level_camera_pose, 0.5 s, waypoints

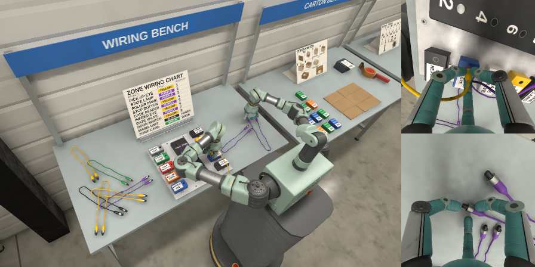R 462 1319 1245, 0 100 0, 33 0 -94, 29, tips 0 -23 132, 20 11 133, -19 11 133. L 181 1262 875, 0 100 1, -99 0 17, 8, tips 0 12 145, 10 -5 145, -11 -7 145. Base. Camera 1332, 7 77 63, 100 -9 0
R615830561500600500533500406029t500500500i500500500m500500500 L545816469500600501401500517008t500500500i500500500m500500500 B500500500

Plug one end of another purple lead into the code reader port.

R615833561500600500533500406030t500500501 L545818469500600500401500517000t500484491i481511487m519512488
